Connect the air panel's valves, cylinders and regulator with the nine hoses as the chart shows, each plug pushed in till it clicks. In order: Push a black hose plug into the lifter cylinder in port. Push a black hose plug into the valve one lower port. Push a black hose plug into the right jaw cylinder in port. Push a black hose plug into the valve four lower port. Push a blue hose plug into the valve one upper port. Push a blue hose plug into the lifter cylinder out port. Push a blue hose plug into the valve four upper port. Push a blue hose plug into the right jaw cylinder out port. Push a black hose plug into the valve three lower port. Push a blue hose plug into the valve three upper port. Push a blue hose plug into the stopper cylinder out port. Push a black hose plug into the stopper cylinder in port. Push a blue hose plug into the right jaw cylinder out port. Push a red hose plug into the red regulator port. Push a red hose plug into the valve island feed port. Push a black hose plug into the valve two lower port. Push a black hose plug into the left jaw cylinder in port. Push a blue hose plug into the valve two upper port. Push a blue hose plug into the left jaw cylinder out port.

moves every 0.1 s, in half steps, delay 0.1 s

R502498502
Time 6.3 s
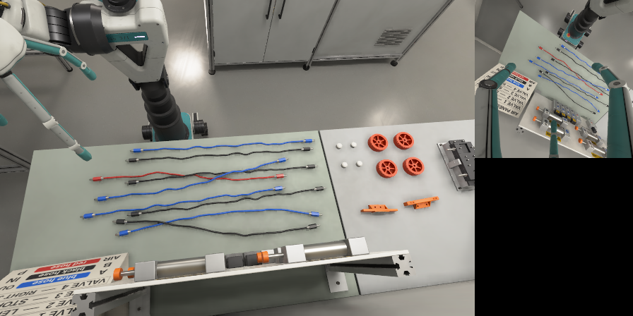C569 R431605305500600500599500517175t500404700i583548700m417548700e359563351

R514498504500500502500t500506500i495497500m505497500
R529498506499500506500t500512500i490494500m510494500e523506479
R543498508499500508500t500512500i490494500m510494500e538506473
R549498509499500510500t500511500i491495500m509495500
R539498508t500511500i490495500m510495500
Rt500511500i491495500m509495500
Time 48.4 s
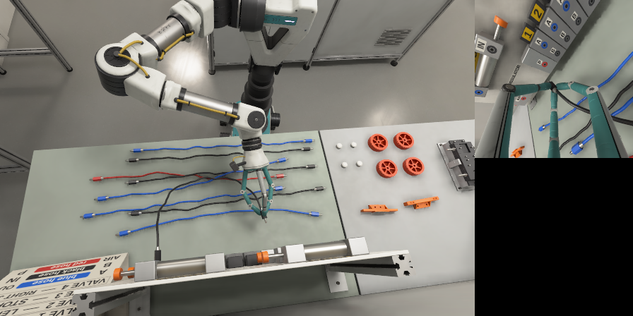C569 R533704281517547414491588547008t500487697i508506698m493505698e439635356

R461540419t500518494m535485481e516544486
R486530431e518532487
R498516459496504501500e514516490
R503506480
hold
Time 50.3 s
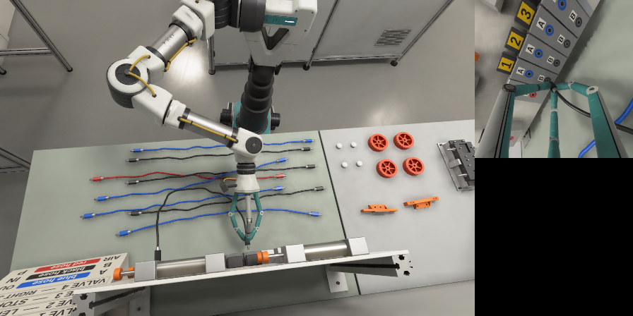C569 R526710263506542409498591542009t500487697i508506698m493505698e444641352

R504496486
R504496486
R504496488
R504496486t500518493i461482478m539483477
R502496484t500522492i457480474m543480473
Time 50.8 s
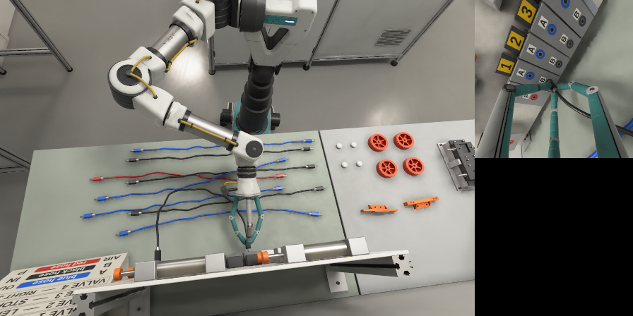C569 R526710261506542410498591542009t500487697i508507698m493505698e444641352

R503496480t500528489i451476468m548477467
R503496480t500527489e507496497
R503494480
R504494476m547477468
R504494476i453476469
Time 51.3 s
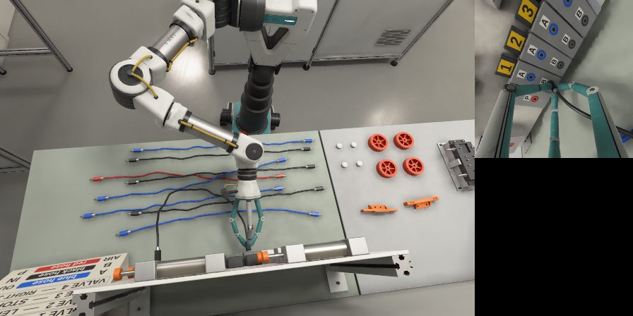C569 R526710259506543410498590543008t500489696i508508698m494507697e445641351

R504494476
Rt500530486i457470471m543472472
hold
hold
R501498492
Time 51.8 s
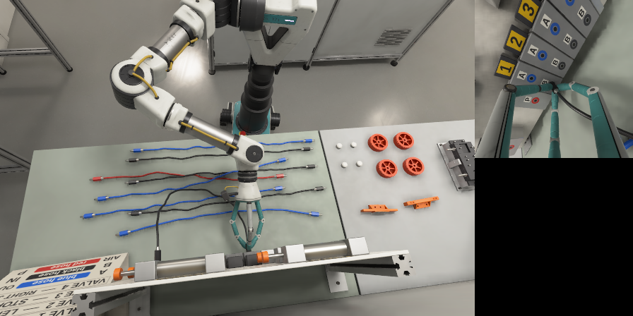C569 R526710258506543410498590543008t500490695i508509698m493507697e446641351

R500500498
R501500504
R501500508
R501500508
R501498508
Rt500525489i464478478m536479479
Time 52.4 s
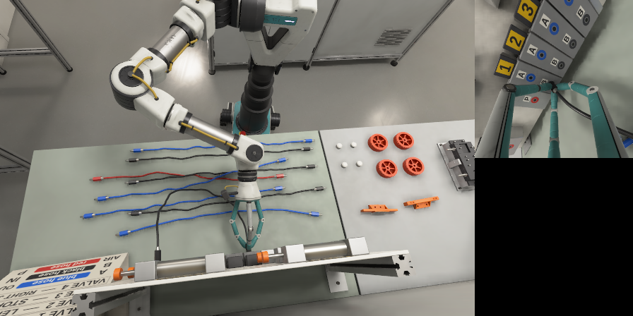C569 R526710258506542409498591542008t500489696i508507698m493505697e445641351

Rt500522491i467480481m533482482
Rt500526488i462477477m537479478
Rt500530486i458475473m541477474
Rt500516494i478487489m522487489
Rt500500501i500500501m500500501
Rt500499500i501500500m499500500
Rt500499500i501501500m499501500
